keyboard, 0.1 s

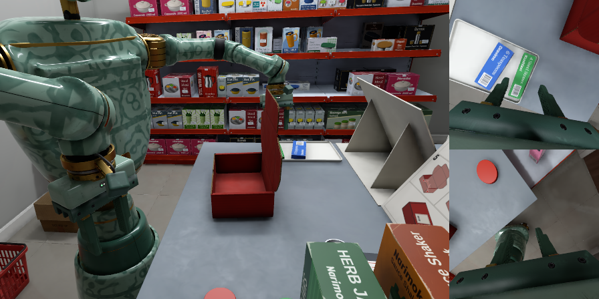R -196 305 346, 0 100 0, -53 0 -85, 46. L 180 346 952, 1 98 -22, -100 -1 -10, 61. Base. Camera 1301, -1 41 91, 100 3 0

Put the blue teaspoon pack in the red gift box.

L> d19 f1 s1 e4
